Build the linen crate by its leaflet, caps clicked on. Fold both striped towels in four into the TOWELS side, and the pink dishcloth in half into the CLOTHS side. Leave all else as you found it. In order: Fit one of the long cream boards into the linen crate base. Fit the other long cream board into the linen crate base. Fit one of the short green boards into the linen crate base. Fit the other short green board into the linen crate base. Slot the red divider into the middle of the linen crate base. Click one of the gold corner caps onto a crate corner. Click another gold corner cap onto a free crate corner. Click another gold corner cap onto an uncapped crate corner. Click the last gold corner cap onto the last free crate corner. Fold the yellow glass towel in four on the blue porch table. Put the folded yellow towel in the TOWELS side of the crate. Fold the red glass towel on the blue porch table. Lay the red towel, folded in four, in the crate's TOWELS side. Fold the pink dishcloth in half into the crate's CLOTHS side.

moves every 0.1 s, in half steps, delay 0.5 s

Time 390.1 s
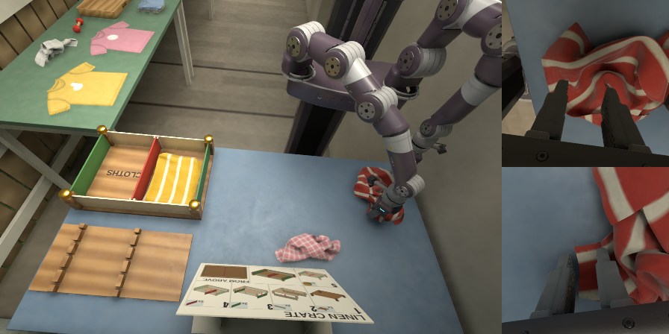C556 R633709340502600503567496574026e596612383 L652685378500600500470500404038e650559386

hold
hold
hold
hold
hold
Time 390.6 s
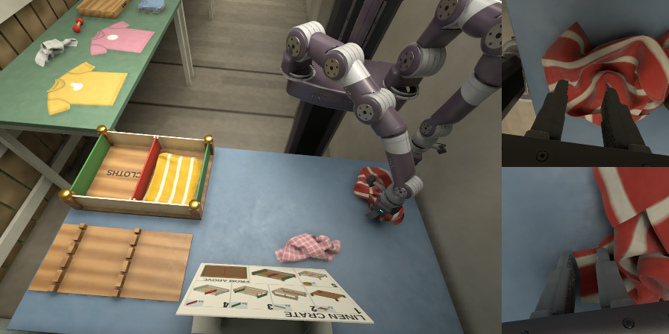C556 R633710340502600503567496574026e596613383 L652685378500600500470500404038e650559386

hold
R497502503
hold
R497502503
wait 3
R498504504503500497500
R498506504505500496500
R497506503507500496500
R497506503507500496500
hold
